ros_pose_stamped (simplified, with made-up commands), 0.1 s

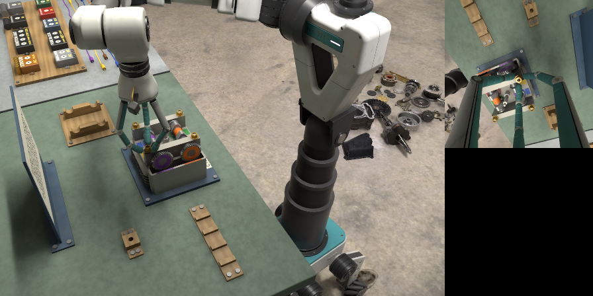R 496 -109 136, 0 0 -100, 49 -87 0, 21, tips 0 -17 199, 15 8 199, -15 9 200. Camera 760 571 777, -42 -60 -68, -82 57 0
pose: {position: {x: 0.4964, y: -0.1089, z: 0.1356}, orientation: {x: -0.968, y: -0.251, z: -0.001, w: 0.001}}
gripper: {position: 0.0215}
thumb: {thumb_x: 0.0000, thumb_y: -0.0170, thumb_z: 0.1991}
index: {index_x: 0.0151, index_y: 0.0084, index_z: 0.1993}
middle: {middle_x: -0.0148, middle_y: 0.0086, middle_z: 0.1997}

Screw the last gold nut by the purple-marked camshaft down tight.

pose: {position: {x: 0.4958, y: -0.1088, z: 0.1344}, orientation: {x: -0.834, y: -0.552, z: 0.000, w: 0.002}}
thumb: {thumb_x: 0.0000, thumb_y: -0.0168, thumb_z: 0.1987}
index: {index_x: 0.0152, index_y: 0.0084, index_z: 0.1992}
middle: {middle_x: -0.0148, middle_y: 0.0082, middle_z: 0.1997}
